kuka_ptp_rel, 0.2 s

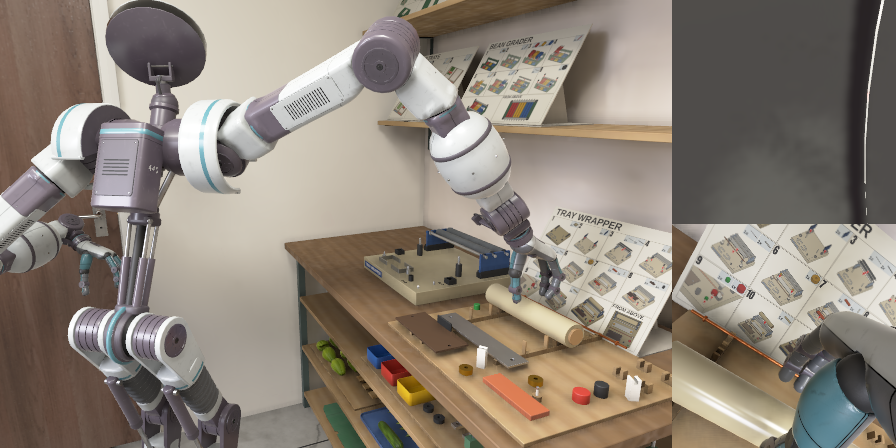R joints 54 123 -97 94 56 -1 76, 168 -958 934, 0 0 -100, 60 -80 0, 66, tips 22 15 153, 30 102 155, 6 100 154. L joints -25 31 34 130 98 -102 -63, 154 340 844, -36 -28 -89, -25 95 -19, 93, tips 21 -1 153, 30 -115 154, 6 -115 154. Torso joints 495. Base. Camera -1045 -809 1397, 93 27 -24, 28 -96 -2

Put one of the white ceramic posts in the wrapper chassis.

R: GRIP(73.7)
R: SET_thumb({thumb_x -0.1, thumb_y -17.4, thumb_z -0.4})
R: SET_index({index_x -4.7, index_y 18.0, index_z -1.3})
R: SET_middle({middle_x 1.5, middle_y -32.3, middle_z -34.0})
L: GRIP(93.0)
